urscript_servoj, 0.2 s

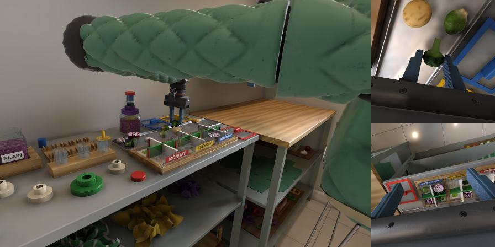R joints 99 38 -77 144 -72 95 -72, 411 -62 1109, 0 0 -100, 0 100 0, 110. L joints 90 19 -100 91 90 -80 -2, 793 -76 881, 0 1 -100, 96 28 0, 35. Torso joints 640. Base. Camera 112 603 1164, 65 -71 -29, -72 -69 6
servoj([1.7297, 0.6564, -1.3522, 2.5059, -1.2486, 1.6572, -1.2652]) # right
rq_move(0) # right
servoj([1.5780, 0.3236, -1.7525, 1.5811, 1.5664, -1.3933, -0.0333]) # left
rq_move(173) # left
set_torso([0.640])
set_base([0.000, 0.000, 0.0000])

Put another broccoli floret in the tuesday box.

servoj([1.7379, 0.6557, -1.3446, 2.5025, -1.2351, 1.6603, -1.2657]) # right
servoj([1.6278, 0.3418, -1.7349, 1.6197, 1.6090, -1.4268, -0.0464]) # left
rq_move(178) # left
set_torso([0.634])
set_base([0.000, 0.000, 0.0003])
